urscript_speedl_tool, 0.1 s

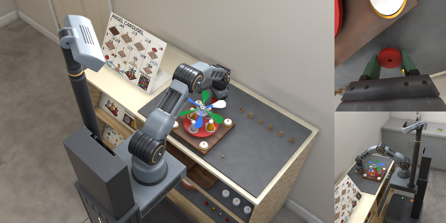R 228 1378 1255, 0 100 0, -39 0 92, 53. Base. Camera 1421, -2 76 65, 100 2 0

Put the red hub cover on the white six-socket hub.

speedl(in_tool([0.092, 0.108, -0.163, 0.00, 0.00, 0.00]), a=5)
rq_move(125)
set_base([0.000, 0.000, 0.00])
